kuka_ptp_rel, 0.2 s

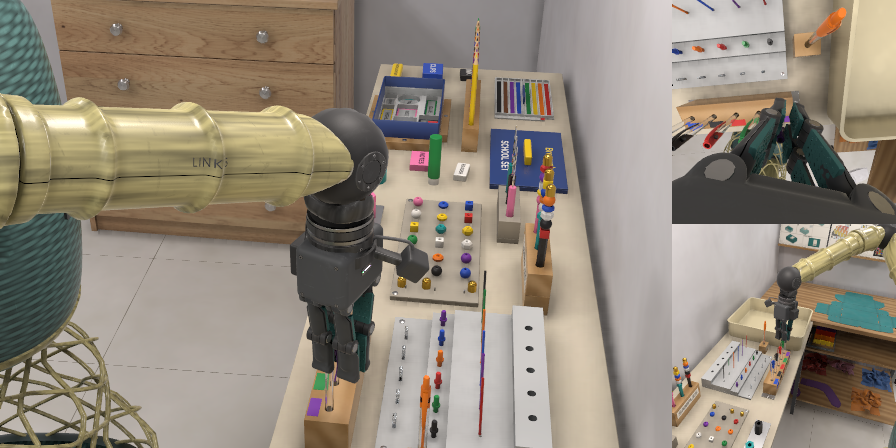R joints 157 55 25 123 -64 -71 72, 579 -343 133, 0 0 -100, -48 -88 0, 9. Torso joints 463. Camera 598 -1084 744, -3 85 -52, 100 3 0

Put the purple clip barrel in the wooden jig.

PTP_REL {A1 -0.18, A2 -0.17, A3 -0.07, A4 -0.13, A5 0.22, A6 0.10, A7 0.61}
GRIP(21.8)
